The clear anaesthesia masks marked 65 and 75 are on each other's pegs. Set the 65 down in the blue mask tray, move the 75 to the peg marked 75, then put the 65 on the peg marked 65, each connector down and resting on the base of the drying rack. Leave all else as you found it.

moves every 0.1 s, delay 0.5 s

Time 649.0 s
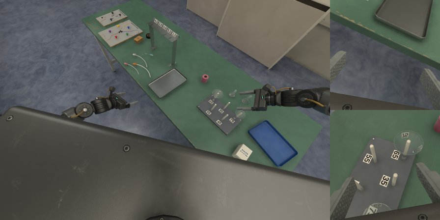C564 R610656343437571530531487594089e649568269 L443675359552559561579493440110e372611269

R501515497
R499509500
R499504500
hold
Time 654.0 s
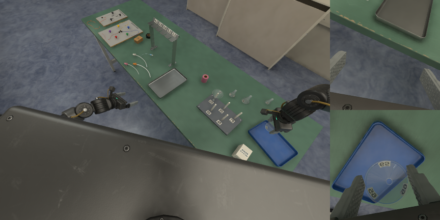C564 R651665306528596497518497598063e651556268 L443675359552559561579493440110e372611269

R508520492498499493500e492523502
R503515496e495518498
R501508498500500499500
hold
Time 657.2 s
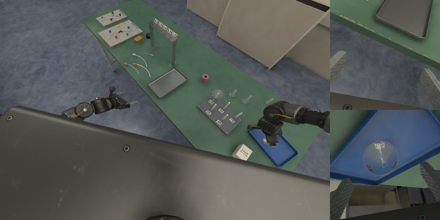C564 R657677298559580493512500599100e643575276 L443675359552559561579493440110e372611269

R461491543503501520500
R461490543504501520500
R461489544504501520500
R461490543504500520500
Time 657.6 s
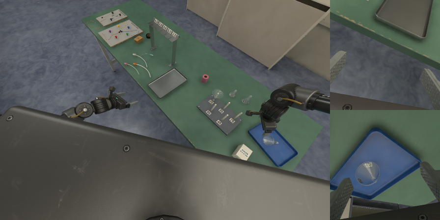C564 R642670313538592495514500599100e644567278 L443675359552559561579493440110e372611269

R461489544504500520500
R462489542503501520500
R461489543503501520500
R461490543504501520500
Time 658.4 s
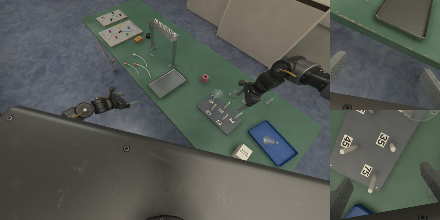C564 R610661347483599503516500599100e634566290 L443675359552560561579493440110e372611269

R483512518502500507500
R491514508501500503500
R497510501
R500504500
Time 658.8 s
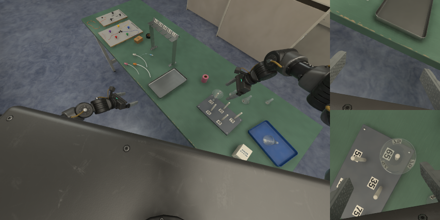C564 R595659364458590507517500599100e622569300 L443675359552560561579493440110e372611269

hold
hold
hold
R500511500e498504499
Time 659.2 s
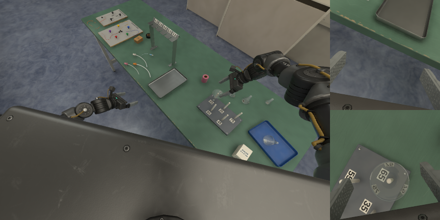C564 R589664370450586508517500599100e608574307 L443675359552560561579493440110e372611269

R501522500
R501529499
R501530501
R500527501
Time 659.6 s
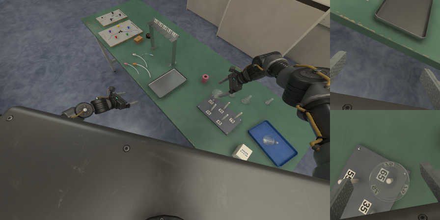C564 R589664370450586508517500599100e608574307 L443675359552560561579493440110e372611269

R499519501
R500510500
hold
R501501500
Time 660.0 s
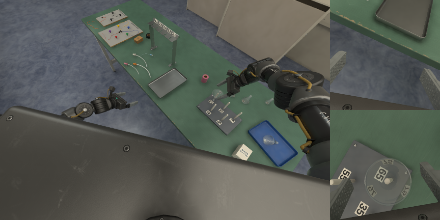C564 R589672370450586508517500599100e603579308 L443675359552560561579493440110e372611269

hold
hold
R500500500500500500460
R500500500500500500460
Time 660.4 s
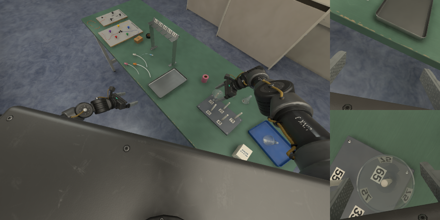C564 R589679370450586508517500599100e595589307 L443675359552559561579493440110e372611269

R500500500500500500460
R500500500500500500460
R500500500500500500460
R500500500500500500490
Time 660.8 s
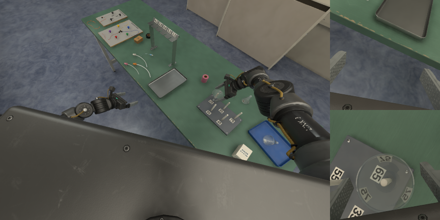C564 R589679370450586508517500599100e595589307 L443675359552559561579493440110e372611269

R500500500500500500490
R500500500500500500490
R501495500
R501484500e523475503
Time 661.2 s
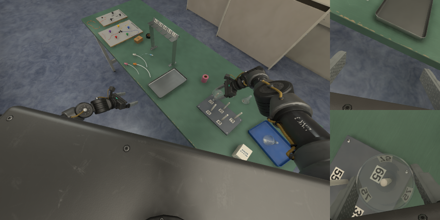C564 R589679370450586508517500599074e594589307 L443675359552559561579493440110e372611269

R500472500
R500461499
R500456499
R500454499
R500456499
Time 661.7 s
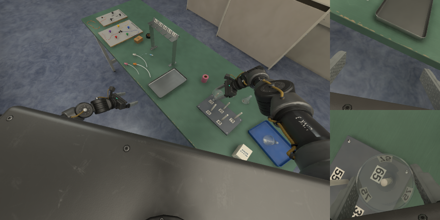C564 R589677370450586509517500599074e598585307 L443675359552559561579493440110e372611269

R500456500
R505461493500501501500
R514469481500502501500
R525481469500503500500
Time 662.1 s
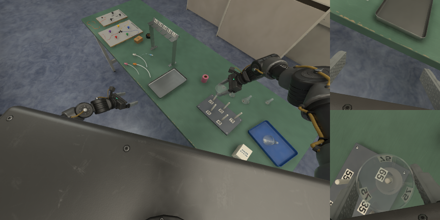C564 R589663370450586509517500599074e610573307 L443675359552559561579493440110e372611269

R531491463500504500500
R533500460499504501500
R533504459499504501500
R532507459499504500500
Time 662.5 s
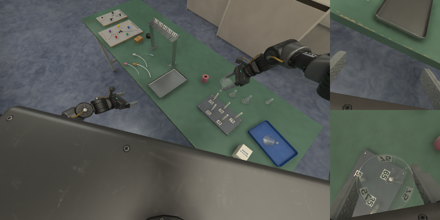C564 R590647368450586509518500598074e620560304 L443675359552559561579493440110e372611268

R531508461500504500500
R528509464500504500500
R524511470500503500500
R518512478500502500500
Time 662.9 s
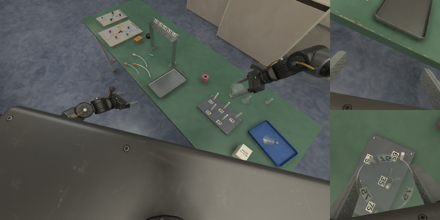C564 R604644352450586512524500597074e640555286 L443675359552559561579493440110e371611269

R511512486
R506510493499501500500
hold
R500501500500500500500
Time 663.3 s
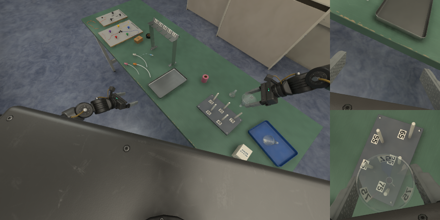C564 R615647339451586515529500596074e648556274 L443675359552559561579493440110e372611269

hold
hold
R501506500
R501512500
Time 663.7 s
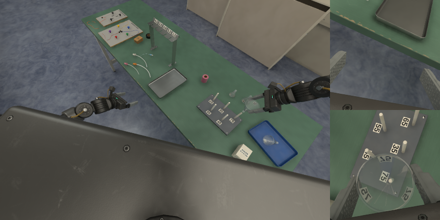C564 R619652334451586515530501595074e651558269 L443675359552560561579493440110e372611269

R501514500
R501512501
R500510500
R500510500
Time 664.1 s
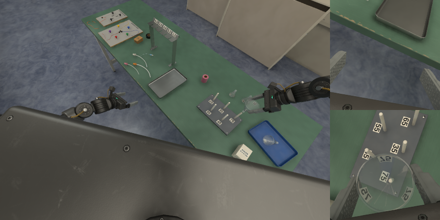C564 R619652334451586515530500595074e651558269 L443675359552559561579493440110e372611269

R500514499
R500520500
R500527500
R500533500
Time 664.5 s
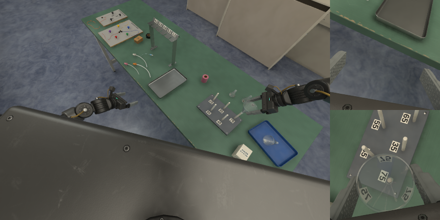C564 R619657334451586515530500595074e650560270 L443675359552560561579493440110e372611269

R500533500
R500530500
R500523500
R500516499
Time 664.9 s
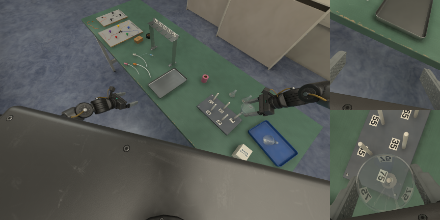C564 R619664334451586515530500595074e648564272 L443675359552559561579493440110e372611269

R500508500
hold
hold
hold
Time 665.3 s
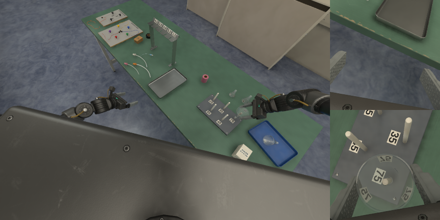C564 R619676334451586515530500595074e644572275 L443675359552560561579493440110e372611269

R500501499500500500526
hold
hold
hold
hold
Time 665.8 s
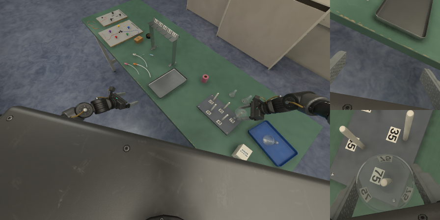C564 R620679334451586515530500595074e642575276 L443675359552559561579493440110e372611269

hold
R500493500
R501483500
R503472498500500498500
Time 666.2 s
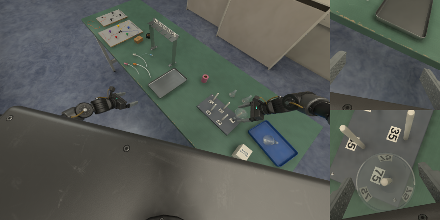C564 R619680334451586515530500595100e642576276 L443675359552559561579493440110e372611269

R505464495499500495500
R509469488497499490500
R513481483496498486500
R517494479495497483500
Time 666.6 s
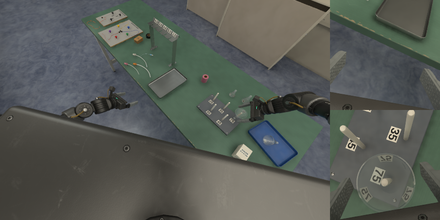C564 R619679334451586515530500595100e643575276 L443675359552559561579493440110e372611269

R518502479495497482500
R519505479495498481500
R519505479495498481500
R519504478495497481500
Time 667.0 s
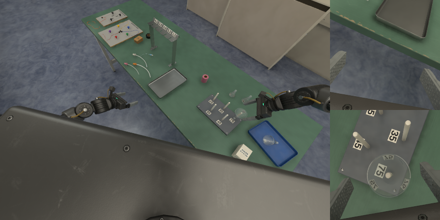C564 R622666331460591513529499596100e649563271 L443675359552559561579493440110e372611269

R518503478495497481500
R518503478495498481500
R519503479495498481500
R519503479495497481500
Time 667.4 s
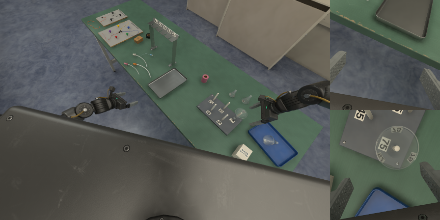C564 R629666323481598507526498596100e650559270 L443675359552559561579493440110e372611269

R519503479495497481500
R518503479496498481500e494510508
R518504478496498481500e493514508
R518506479495498482500e491517510
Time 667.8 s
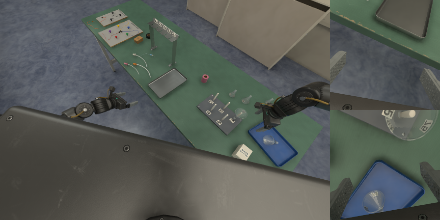C564 R637668315507600501522498597100e650558271 L443675359552559561579493440110e372611269

R519508479495498482500e487519514
R517512482496498484500
R515518485497498486500
R511521490498499491500
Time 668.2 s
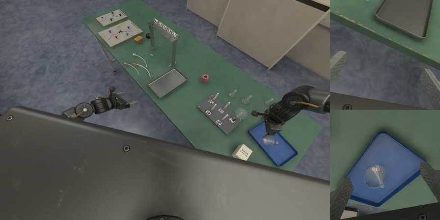C564 R644669306533594496518498598100e647560274 L443675359552560561579493440110e372611269

R507520494499499495500
R504514498
R501507499
hold
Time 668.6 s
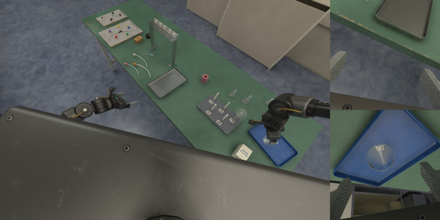C564 R653673298556582492515499599100e642569280 L443675359552560561579493440110e372611269

hold
hold
R507509500500500500489e501507495
R513519499e501515490
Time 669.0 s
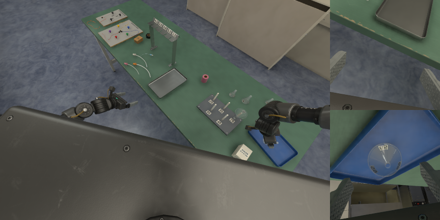C564 R655680296562578492514500599100e639574281 L443675359552560561579493440110e372611269

R518526497e502522484
R519527497e500521486
R517523497e499516490
R512517498500500500500
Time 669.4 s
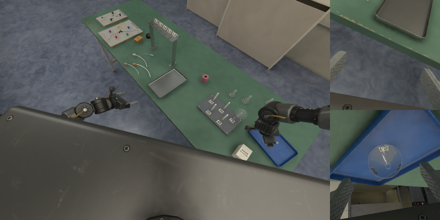C564 R656681296562578492513500599100e639575280 L443675359552559561579493440110e372611269

R505509499
R501503500
hold
hold
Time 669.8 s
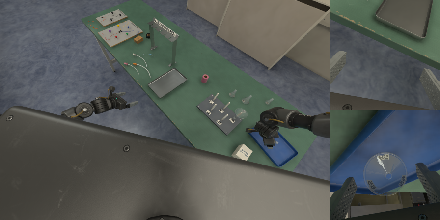C564 R662690295562578491514500599089e639582276 L443675359552560561579493440110e371611269

hold
R500500500500500500460
R500500500500500500460
R500500500500500500460
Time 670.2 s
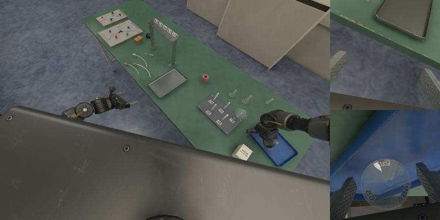C564 R665694294562578491514500599089e639585275 L443675359552560561579493440110e372611269

R500500500500500500460
R500500499500500500460
R500500499500500500490
R500500500500500500490
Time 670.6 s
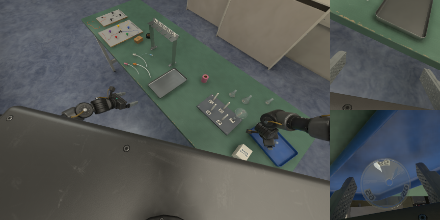C564 R665694294562578491514500599082e639585275 L443675359552559561579493440110e372611269

R500500500500500501490
R500494500
R500483500
R500470501
R499459501
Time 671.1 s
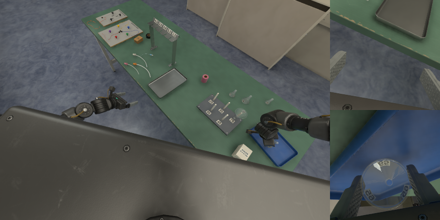C564 R665694294562578491514500599063e639585275 L443675359552559561579493440110e372611269

R492454507501501503500
R484454517501501508500
R475461527501501512500
R468470534502501515500
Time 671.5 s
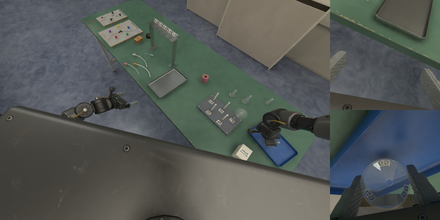C564 R665687294561579492514500599063e642580274 L443675359552560561579493440110e372611269

R463477538503500517500
R460482541503500519500
R460486541503500519500
R460488542503501519500
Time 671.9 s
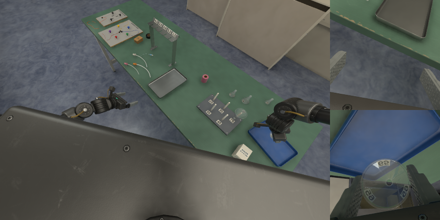C564 R660672299555583493514499599063e646570272 L443675359552559561579493440110e372611269

R459489542504501519500
R459488542504500520500
R459487542504500520500
R460487541503500519500
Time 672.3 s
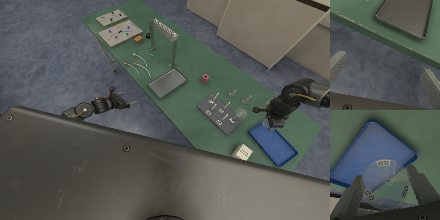C564 R643662316531595496515500599063e646562276 L443675359552559561579493440110e372611269

R460488541503501519500
R460487542504501519500
R460487541504500519500
R460487541504500519500
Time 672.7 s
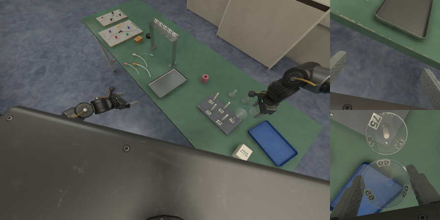C564 R629658330508600499515499599063e643561281 L443675359552560561579493440110e372611269

R460488541504501519500
R461491540504501518500
R466496535503500516500
R471503529503500514500
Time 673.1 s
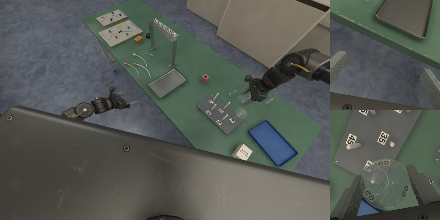C564 R610652349478598504516500599063e635561290 L443675359552560561579493440110e372611269

R480509521502500510500e473508517
R490514511
R497512504
hold
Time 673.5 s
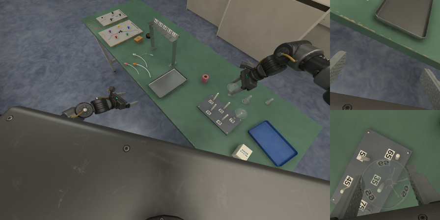C564 R594649364455589508517500599063e623564300 L443675359552560561579493440110e372611269

hold
hold
hold
R500506500
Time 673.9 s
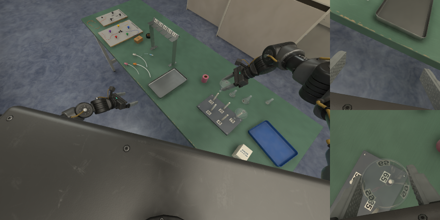C564 R589652370447584509517500599063e616567305 L443675359552560561579493440110e372611268

R499512500e496504500
R499514500
R499512500
R500510500
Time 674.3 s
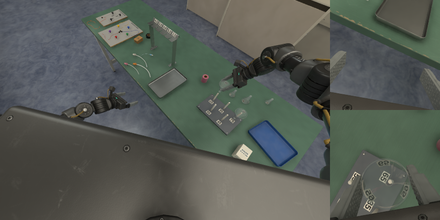C564 R589653370447584509517500599063e614568306 L443675359552559561579493440110e372611269

R500510500
R501514500
R500520500e490512501
R500527500e484519501
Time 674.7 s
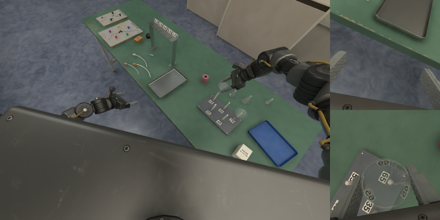C564 R588658370447584509517500599063e612570306 L443675359552560561579493440110e372611269

R500532500501501500500e474529502
R500534500e467536500
R500531501e467537497
R501524501e477532493
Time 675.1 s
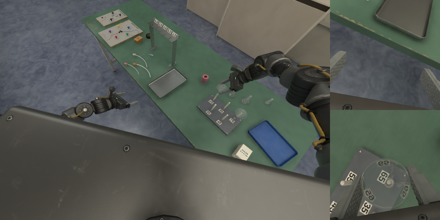C564 R589663370447584509517500599063e610573307 L443675359552559561579493440110e372611269

R500517500e487524492
R500508499500500500500e495513495
hold
hold
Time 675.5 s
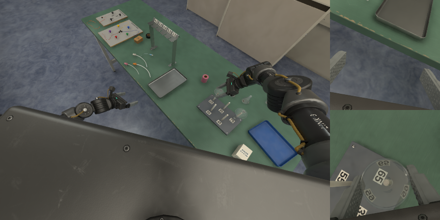C564 R589675370447584510517500598063e600583307 L443675359552560561579493440110e372611269

hold
R500501500500500500526
hold
hold
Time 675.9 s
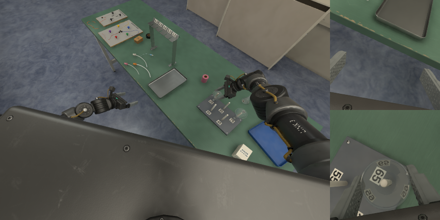C564 R588681370447584510517500599063e593593305 L443675359552559561579493440110e372611269

hold
hold
R500500500
R501495500e507490503
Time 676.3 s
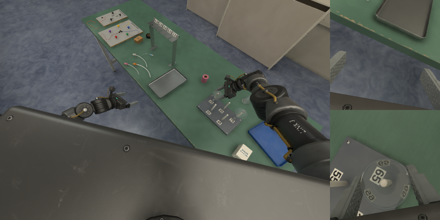C564 R589681370447584509517500599063e594593305 L443675359552559561579493440110e372611269

R501485500e522473506
R500472499e540456505
R499461494e552449498
R497458485e558452487
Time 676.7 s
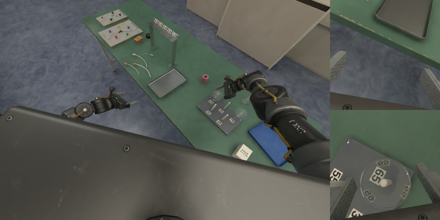C564 R588681370447584509517500599089e593593305 L443675359552560561579493440110e372611269

R495460473
R493467462
R492472458
R492478460
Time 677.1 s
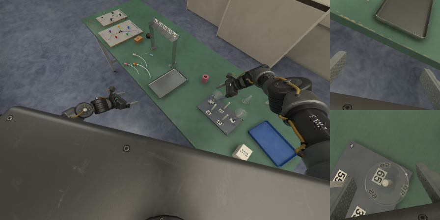C564 R588674370447584510517499598089e602584306 L443675359552559561579493440110e372611268

R493482465
R494486471
R495489479
R497494486
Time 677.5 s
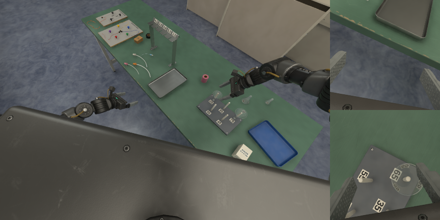C564 R586659359447584510517499599089e625567299 L443675359552559561579493440110e372611269

R499497493
hold
hold
hold
